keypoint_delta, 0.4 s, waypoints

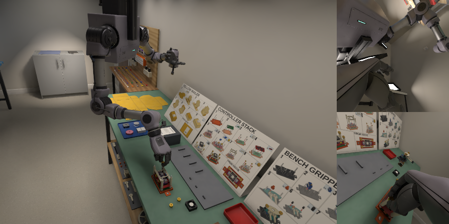R 21 638 748, 1 100 1, 61 1 -79, 7, tips 15 36 124, 21 58 125, 5 57 125, -12 42 57, -27 39 52. L 70 250 1257, 50 -18 -85, 83 39 40, 96, tips 15 12 123, 26 -105 124, 5 -106 125, -16 -106 122, -40 -102 103. Base. Camera 727, 3 44 90, 100 -7 0

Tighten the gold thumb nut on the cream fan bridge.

R503500500519500494477500498t501513495i499493497m500494497r500501499l500500500 L500499500t500500500i500500500m500500500 B500500500
